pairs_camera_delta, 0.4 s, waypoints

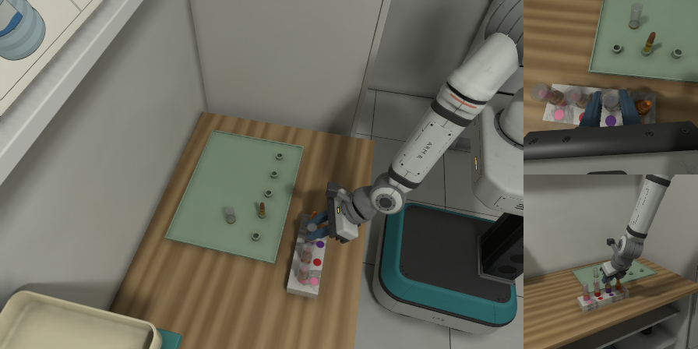R 122 135 967, -64 43 64, 5 -80 60, 25. Camera 1713, -1 -60 -80

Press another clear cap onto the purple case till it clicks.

position x=+0 y=+3 z=+3 rotation rx=+0.1 ry=+0.0 rz=+0.0 grip=-25
